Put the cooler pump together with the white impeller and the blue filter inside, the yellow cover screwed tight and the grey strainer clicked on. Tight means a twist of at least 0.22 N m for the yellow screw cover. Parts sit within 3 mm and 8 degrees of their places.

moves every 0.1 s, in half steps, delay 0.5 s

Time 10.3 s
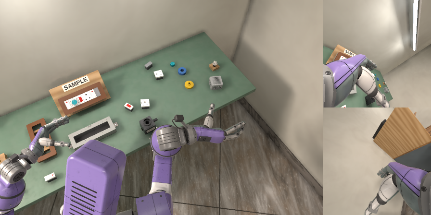C558 R555696362560512579579505439096t515488623i521606624m504606625r487607622e501762357 L409724362596507526527497404096t515512623i521394624m504394625r487393622e342778285

hold
R500496500e487494501 L500496500
R500486498e465482500 L500484500e499484498
R500472498e451466498 L500470498e497468495
R500460498e450454496 L500458498e497456495
R500450498502500500500e453442497 L500450498502500500500e498450500
R500446498e460438496 L500446500e498450501
R500450500e468444494 L500450500e500452502
R500454500e473450491 L500452500e500452500
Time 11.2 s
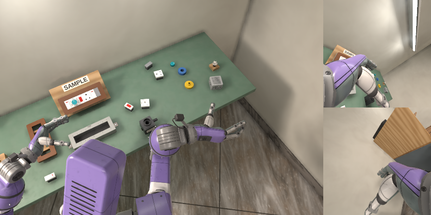C558 R555694361560512579579505439096t515488623i521606624m504606625r487607622e498760358 L409721362596506526527497404096t515512623i521394624m504394625r487393622e342777285

R500458500e478456490 L500458500e501456496
R500454500e478450490 L500454500e501452496
R500454500e478450490 L500454500e500452498
R500456500e480452491 L500456500e501454496
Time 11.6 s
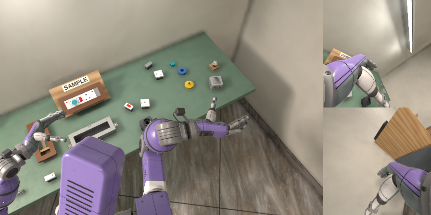C558 R555683361560512579579506439096t515488623i521606624m504606625r487607622e488749357 L409711362596507526527498404096t515512623i521394624m504394625r487393622e341767285

R500460500e480456489 L500460500e501456494
R500456500e479452486 L500458500e501454494
R500460500e477454484 L500460500e504456493
R500466502e476460482 L500464500e505458489
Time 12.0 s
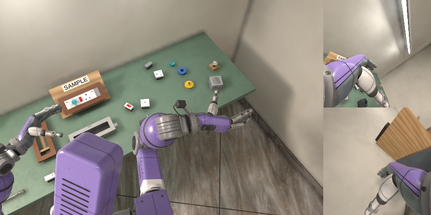C558 R555673361560511579579506439096t515488623i521606624m504606625r487607622e483737355 L409701362596506526527498404096t515512623i521394624m504394625r487393622e342757285

R497476503e477472478 L500478502e506466485
R497488503498500500500e478484482 L497492503498500500500e503480488
R499500504e485496492
hold
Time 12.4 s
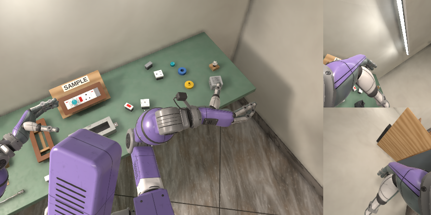C558 R555664361560511579579506439096t515488623i521606624m504606625r487607622e478727353 L409692362596506526527498404096t515512623i521394624m504394625r487393622e342747284

hold
hold
hold
B500499500
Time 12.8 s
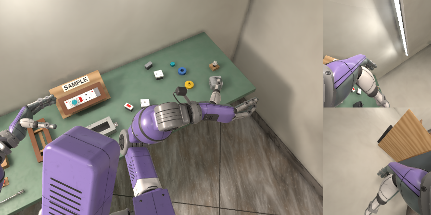C558 R555660361560512579579505439096t515488623i521606624m504606625r487607622e474721349 L409688362596506526526497404096t515512623i521394624m504394625r487393622e343740281

B501496501
L502500500 B502493503
B503489505
B504486506
B505482507
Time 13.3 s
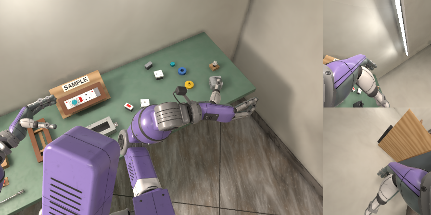C558 R555660362560512579579505439096t515488623i521606624m504606625r487607622e473721349 L409688362596506526526497404096t515512623i521394624m504394625r487393622e343740281

B506479507
R502500500 B507476509
B508473510
B508471511
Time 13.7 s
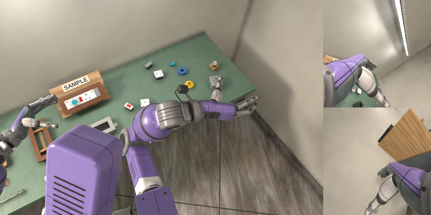C558 R557660364559512580580505440096t515488623i521606624m504606625r487607622e474721350 L410688363596506527527497404096t515512623i521394624m504394625r487393622e345740282

B509469512
B509467513
B510465514
B511464514
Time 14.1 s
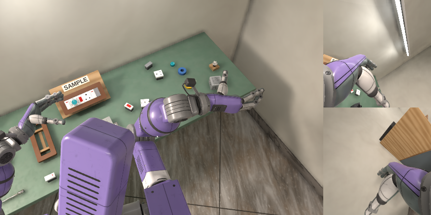C558 R562660370558512581581505442096t515488623i521606624m504606625r487607622e480721355 L415688367595506529529497404096t515512623i521394624m504394625r487393622e352740284

B511462514
B511461515
B511461515
B512460515
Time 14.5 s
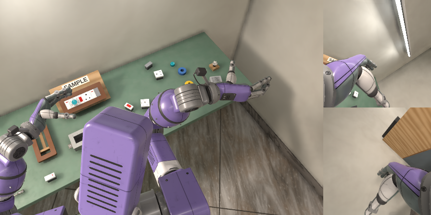C558 R569660381555512583583505445096t515488623i521606624m504606625r487607622e488720363 L423688372594506532533497406096t515512623i521394624m504394625r487393622e363740287

B512460515
B511461515
B511461515
B511461515
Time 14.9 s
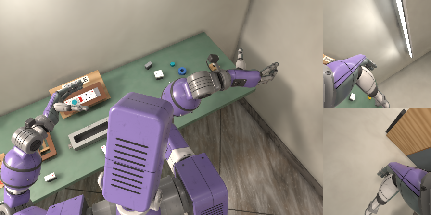C558 R578660395551512585585505448096t515488623i521606624m504606625r487607622e497720373 L432688380593507536537497407096t515512623i521394624m504394625r487393622e375740292

B510463514
B510465514
B510467513
B509469512
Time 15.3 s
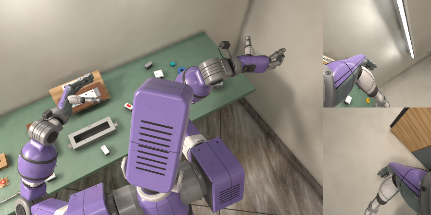C558 R586660409547512587588505452096t515488623i521606624m504606625r487607622e507720384 L441688388591507541541497409096t515512623i521394624m504394625r487393622e388740297

B508470511
B508473510
B507476509
B506479508
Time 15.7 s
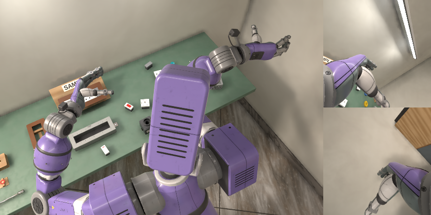C558 R594660423543512589590505456096t515488623i521606624m504606625r487607622e515720394 L450688395589507544545497411096t515512623i521394624m504394625r487393622e401740303

B505482507
B504486505
B503489504
B502493503
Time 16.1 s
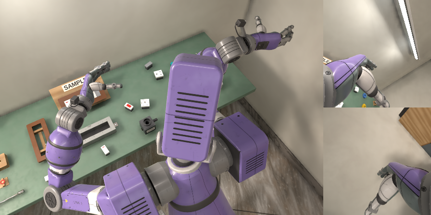C558 R599660434540512591591505459096t515488623i521606624m504606625r487607622e522720403 L456688402588507547548497412096t515512623i521394624m504394625r487393622e410740308

B501496502
hold
hold
hold
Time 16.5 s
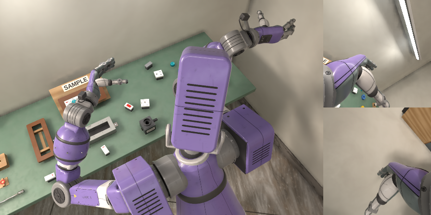C558 R602660441539512591592505461096t515488623i521606624m504606625r487607622e525720409 L460688406587507549549497413096t515512623i521394624m504394625r487393622e416740311

hold
hold
hold
Ri499500500m500493500r500499500
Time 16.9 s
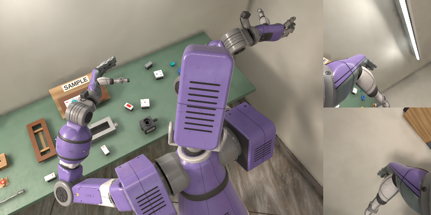C558 R603660443538512592592505461096t515488623i521606624m504606625r487607622e526720410 L461688407587507550550497413096t515512623i521394624m504394625r487393622e418740312

Ri497500500m500467494r500480501
Ri495500500m501445473r501448487
Rm502451457r502438457
Ri497500500m502474462r502461448
Rm501493480r502488463
Rm500498493r501499488
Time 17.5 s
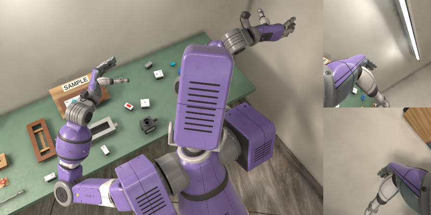C558 R603660443538512592592505461096t515488623i521606624m504604625r487606622e526720410 L461688407587506550550497413096t515512623i521394624m504394625r487393622e418740312

Rm500500495r500500495
R500502500t500502501i500493502 L500502500
R499512504501498496500t500508501i500488501e516526502 L500512498500500502500
R498526510500496492500t500512501i500485501e534554502 L501526496499500504500
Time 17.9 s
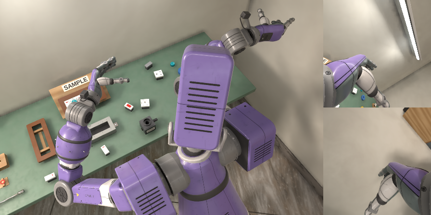C558 R603660443538512592592505461072t515488623i516604624m506545584r489540582e526720410 L461688407587506550550497413096t515512623i521394624m504394625r487393622e418740312

R496548517499492487500t500513501i500490500e557588496 L501546494497500505500
R494566525498488483500e573612481 L501562494496500507500
R492586531497482479500e596636460 L502582490496500509500
R491596535497478479500t500503498e618638439 L503594488495502511500
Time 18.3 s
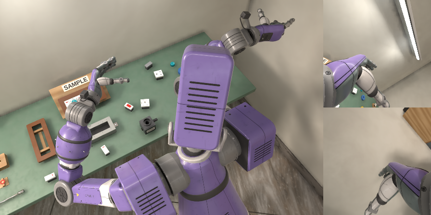C558 R603660443538512592592505461071t515488623i515603624m506544575r490540567e526721410 L461688407587506550550497413096t515512623i521394624m504394625r487393622e418740312

R491600537495476480500t500503500i500491500m500500499r500500499e631624419 L503600488493502513500
R490602539490474481500t499500500i500499500r500500499e637600406 L503602488493500513500
R490604539489472485500t500506500i500496500e619576402 L503604486493500513500
R492604539488470489500t500501500i500505500r500500501e585558399 L503606486493502513500
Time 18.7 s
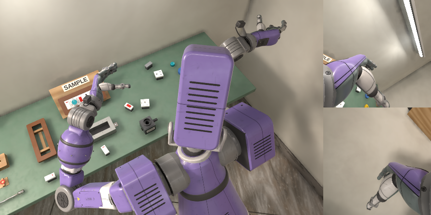C558 R602669447534509594594496466048t515503626i515588626m506544575r490540566e537738409 L461697406586511550550497414096t515512623i521394624m504394625r487393622e419743306

R492606539488470491500e559542401 L501606488493502513500
R492602539487468493500e549530409 L501604488495500513500
R492602539487468495500e550518422 L503604488495500513500
R492604541486466499500e547510433 L503606488493500513500
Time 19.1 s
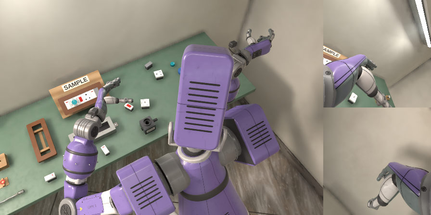C558 R599690455519509598597481483043t515506625i515583626m506544574r490540566e564764392 L462719403585520548550498413096t515512623i521394624m504394625r487393622e423749295

R492600539485466501500e540504448 L503600488493500513500
R492602541485466502500e545498460 L503600488493500513500
R492600541484468506500e556490473 L502590490495502511500
R494602542482468508500e568480484 L502576490496502509500
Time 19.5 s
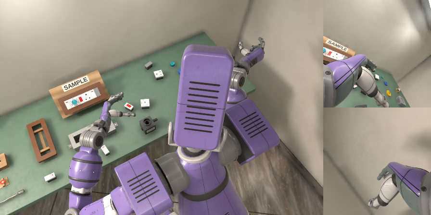C558 R596712463498517599596473507044t515507625i515587626m506544574r490540566e579774372 L462741400583530547549499413096t515512623i521394624m504394625r487393622e427752286

R494598542480468507500 L501552494496500507500
R492596541478468507500 L501536496
R492590541476470504500 L500518498
R490586541475472500500
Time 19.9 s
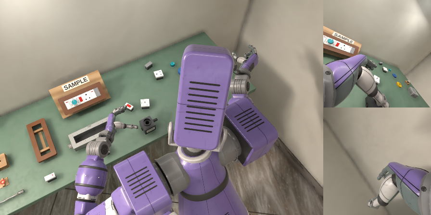C558 R594735472474526593591475533044t515507625i515588626m506544574r490540567e588775360 L463763398580540545549499413096t515512623i521394624m504394625r487393622e431754280

R491576535475474494500
R492570533474474489500e568438550
R495558528476478488500
R497544522481482487500
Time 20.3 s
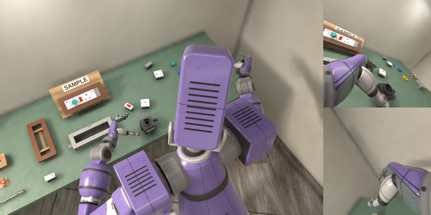C558 R591756480452536580582487555044t515507625i515588626m506544574r490540567e602770358 L463776396578545544549500413096t515512623i521394624m504394625r487393622e433756279

R496528516486486488500
R497520512492490492500
R499510506495496495500
hold
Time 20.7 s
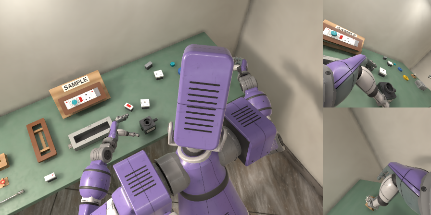C558 R589773487439550561570497572044t515507625i515588626m506544574r490540567e616760366 L463777396578545544549500413096t515512623i521394624m504394625r487393622e433756279

hold
hold
hold
hold
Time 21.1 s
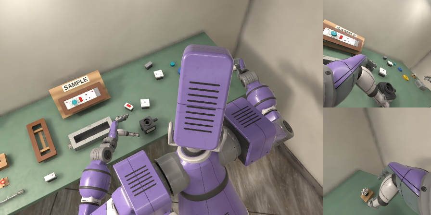C558 R588781490437560549562500579044t515507625i515588626m506544574r490540567e621752374 L463777396578545544549500413096t515512623i521394624m504394625r487393622e433756279

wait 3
R494502509t500504500i500496500 L505506503500500502500t500495501i500505501m500506500r500506500
R485506517t500509500i500491500 L513514507t500489501i500511501m500511500r500511500
R474512529t500510500i500490500 L523522514500498500500t500493502i500504501m500504500r500506500
R466518539t500501500i500498500r500500499 L531530516500496500500t500483502i500509501m500505500r500506500
R460524544502498500500t501513498i501487498m500500498r500500498 L536538519t500497500i500503500m500504500r500503500
R461528542t500502500i500497500m500500501r500500499 L538544520t500492500i500505500m500504500
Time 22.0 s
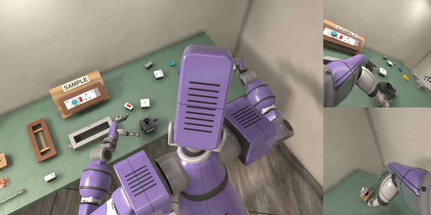C558 R588781490438562548561500579044t515507625i515588626m506544574r490540567e621751374 L463777396578545544549500413096t515512623i521394624m504394625r487393622e433756279

R470526530t500499500i500499500m500500501r500500501 L534540519500498500500t500508498i500498499
R479524519t499497500r500500501 L529534515t500499500i500501500m500502500
R487516509 L521526514t500504499i500499500m500501500
R493510504t500501500 L516520510i500499500m500499500
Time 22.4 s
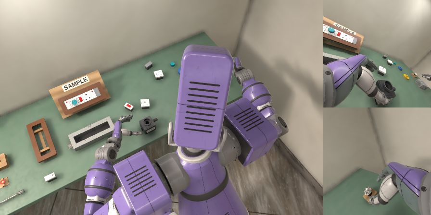C558 R583784496438562548561500579031t515515625i515579626m506544574r490540566e616753380 L467781399577545545550500413083t515500626i521403626m504402625r488402622e438761281

L511514507m500499500
R500502500 L505508503
hold
L500502500
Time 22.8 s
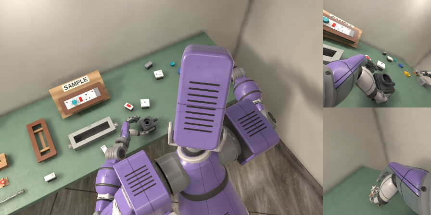C558 R577789503437561548560499580027t515517624i515575626m506544574r490540566e608756387 L475789402577545545551500414077t515499625i521407626m504406625r488405622e445767285

hold
hold
hold
R500502500t500505500i500495500 Lt500495500i500504500m500505500r500505500
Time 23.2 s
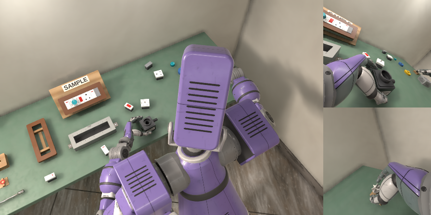C558 R576791503437561548561499580026t515518624i515575625m506544574r490540566e607756387 L477792404577545545551500414079t515500624i521406626m504406625r488405622e447768287

L500502500
Rt500505500i500495500 Lt500495500i500504500m500505500r500505500
Rt500504500i500495500 Lt500495500i500504500m500505500r500505500
Rt500504500i500495500 Lt500495500i500504500m500505500r500505500
Rt500504500i500495500 Lt500496500i500504500m500505500r500505500
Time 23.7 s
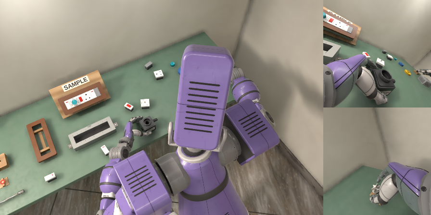C558 R576791503437561548561499580026t515519624i515575625m506544574r490540566e607756387 L477793404577545545551500414079t515500624i521406626m504406625r488405622e447768287

Rt500505500i500495500 Lt500496500i500504500m500505500r500505500
Rt500502499i500497499 Lt500501500i500504500m500505500r500505500
Rt500507498i500492498m500500499r500500499 Li500504500m499500500r500505500
Rt501512497i502487496m500500497r500500497 Li500504500r500499500
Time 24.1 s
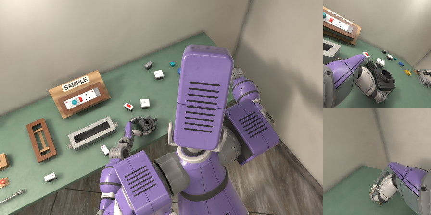C558 R576791503437561548561499580017t515525625i516568626m506544574r490540566e607756387 L477793404577545545551500414066t515493624i521412626m504413625r488412622e447768287

Rt501515496i502486496 Li500505500m500499500r500499500
Rt501515496i502486496m500500497r500500497 Lt500495500i500501500m501502500r500501500
Rm500500497r500500497 Lt500490500i500504500m501504500r500501500
Rm500500497 Lt501485499i500507499m500505499r500502500
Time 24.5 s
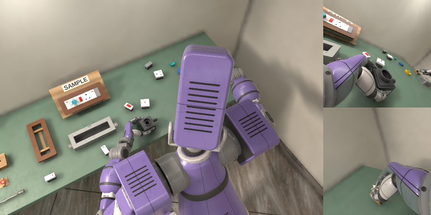C558 R576791503437561548561499580014t515526624i515566626m506544574r490540566e607756387 L477793404577545545551500414060t515493624i521417626m504417626r488418622e447768287

Rm500500497r500500497 Li500508499
Lt501485499i500510499m500506499r500503500
Rm500500497r500501497
hold
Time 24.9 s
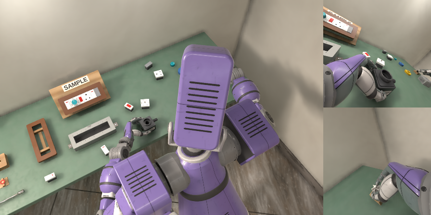C558 R576791503437561548561499580012t515528624i516565625m506544571r490540562e607756387 L477793404577545545551500414059t515492624i521418626m504417626r488417622e447768287

Rm500500497r500501498 Lm500506499
hold
hold
R500492500m500501499r500501499
R500484498
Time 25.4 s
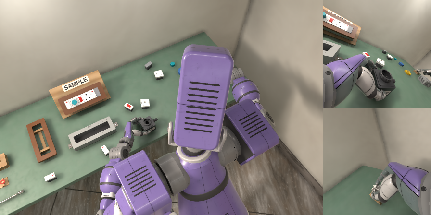C558 R576791503437561548561499580012t515528624i515565625m506544566r490541558e607756387 L477793404577545545551500414057t515490624i521418625m504418625r488418622e447768287

R496476491500498500500
R486474482500494500500
R473470469500488500500e532486485
R464472454500482500500e540482479
R452476437500476500500
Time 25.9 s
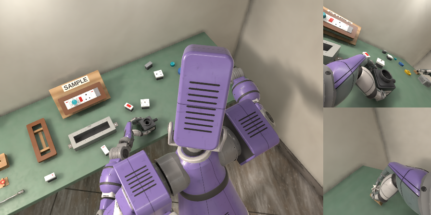C558 R576790503437561548561499580012t515528624i515565625m506545563r490542556e607756387 L477793404577545545551500414057t515491624i521418625m504418625r488418622e447768287

R442482426498470501500
R437486421498468501500
R435488420500468500500
R434490418500468500500
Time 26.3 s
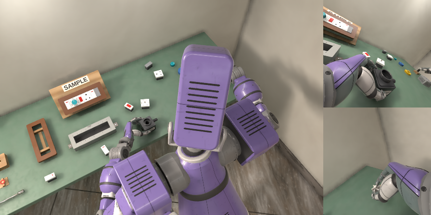C558 R572784498435561545556499583012t514528624i515565625m506545563r490542556e611755385 L477793404577545545551500414057t515491624i521419625m504418625r488418622e447768287

R435488420500468502500t503514497r500501500
R434488418500466502500
R433488420500466500500
R433490420500468500500e519472505
